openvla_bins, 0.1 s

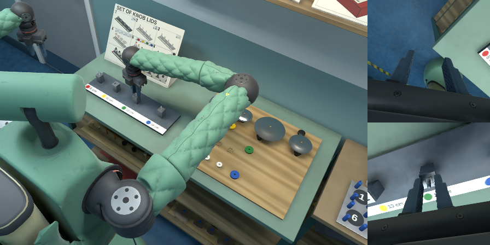R -223 -143 1459, -4 64 77, 77 51 -38, 20. L -679 -324 1450, -4 64 77, 99 11 -4, 48. Base. Camera 1124, 4 -64 -77

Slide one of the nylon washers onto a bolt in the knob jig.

130 125 122 128 128 128 46 128 128 128 128 128 128 112 128 128 128
